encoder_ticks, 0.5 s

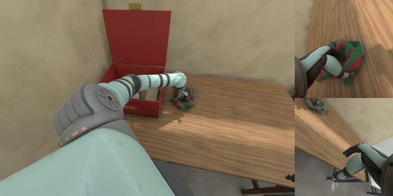R joints 41 65 -52 123 65 -69 59, 427 -186 984, 0 -1 -100, 88 48 0, 71, tips 12 -3 105, 17 81 106, 3 81 105. L joints 37 47 -41 63 81 -68 14, 512 364 831, -31 11 -95, -90 30 33, 41, tips 12 -14 104, 18 -66 105, 3 -69 105. Torso joints 349. Base. Head 54 49. Camera 56 64 1475, 36 54 -77, 81 -58 -3
2513,2784,1459,3445,2789,1267,2716,71,12,-3,105,17,81,106,3,81,105,2473,2582,1586,2770,2964,1270,2204,41,12,-14,104,18,-66,105,3,-69,105,349,0,0,2048,2668,2602

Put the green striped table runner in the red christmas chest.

2513,2784,1459,3445,2789,1266,2716,71,12,-3,105,17,81,106,3,81,106,2399,2629,1601,2860,2922,1415,2180,40,12,-14,104,18,-66,105,3,-67,105,349,0,0,2048,2666,2602
